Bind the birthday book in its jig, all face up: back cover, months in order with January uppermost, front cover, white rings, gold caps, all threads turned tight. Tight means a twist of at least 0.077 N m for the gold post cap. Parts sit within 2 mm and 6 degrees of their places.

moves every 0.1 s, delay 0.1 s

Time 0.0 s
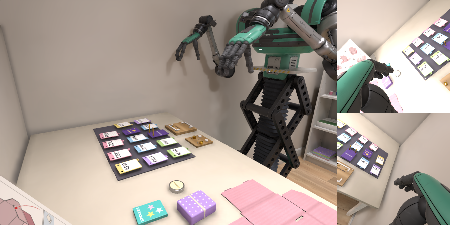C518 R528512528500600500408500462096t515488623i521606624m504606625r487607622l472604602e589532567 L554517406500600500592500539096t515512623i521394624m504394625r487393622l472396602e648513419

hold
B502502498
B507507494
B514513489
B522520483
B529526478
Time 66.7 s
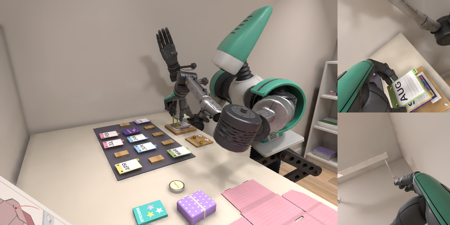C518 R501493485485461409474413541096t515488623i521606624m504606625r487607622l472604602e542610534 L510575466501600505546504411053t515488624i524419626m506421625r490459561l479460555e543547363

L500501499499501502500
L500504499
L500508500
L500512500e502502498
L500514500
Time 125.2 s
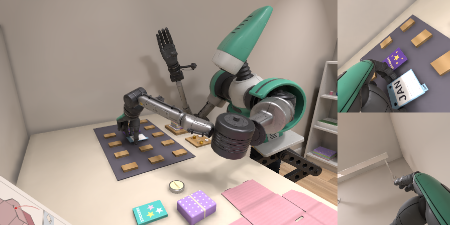C518 R501493485485461409474413541096t515488623i521606624m504606625r487607622l472604602e542610535 L463587434499600501548502413061t515491624i523415625m506414625r490460565l479461559e541553365

Li500505500m500505500
Lt500499500i500501500m500501500
Lt500496500i500502500m500501500r500500498l500500498
Lr500500497
L500499500m500502500r500500497l501500497
L500494500t500496500i500503500r500500497
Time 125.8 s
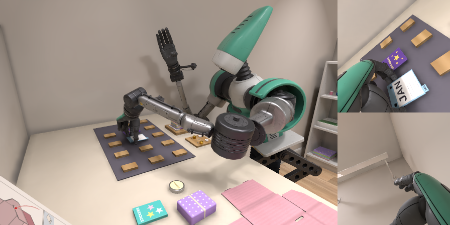C518 R501493485485461409474413541096t515488623i521606624m504606625r487607622l472604602e542610535 L463587434499600501548502413054t515488625i523419625m506419625r490460564l479461558e541553365

L500488500r500499498l500499498
L500485500
L500486500m500502500r500499499
L500491500
hold
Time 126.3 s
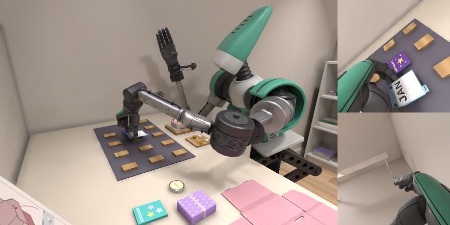C518 R501493485485461409474413541096t515488623i521606624m504606625r487607622l472604602e542610535 L463582434499600501548502413053t515488625i524420625m506419625r490459561l479460556e541551365

hold
hold
L507497504
L514495510
L525491517499500501500e506492493
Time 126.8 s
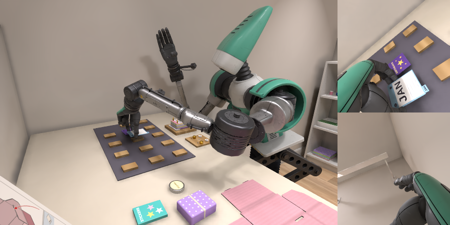C518 R501493485485461409474413541096t515488623i521606624m504606625r487607622l472604602e542610535 L464581435499600501548502413053t515488625i524420625m506419626r490459561l478460555e541551365

L534487523499499501500
L541485527498499501500t501495500l500500499
L542485528
L542486529499499500500
L542487528499499500500e500488501
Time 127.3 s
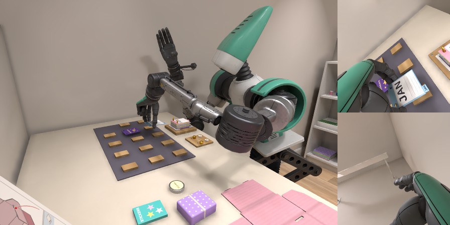C518 R501493485485461409474413541096t515488623i521606624m504606625r487607622l472604602e542610535 L483574448497600499549501413053t515487625i524420625m506419626r490459561l478460555e544547362

L543492529e499488502
L543496529e497490504
L541500528
L537503525
L526507517
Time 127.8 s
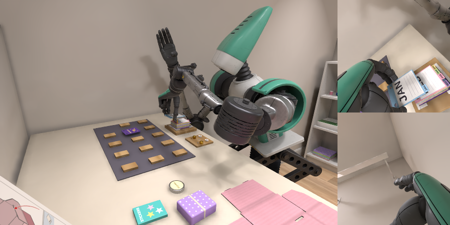C518 R501493485485461409474413541096t515488623i521606624m504606625r487607622l472604602e542610535 L504571462496600498550500413053t515487625i524420625m506419626r490459561l478460555e543542363

L514510509
L505508503
hold
hold
hold
L500499499502501499500
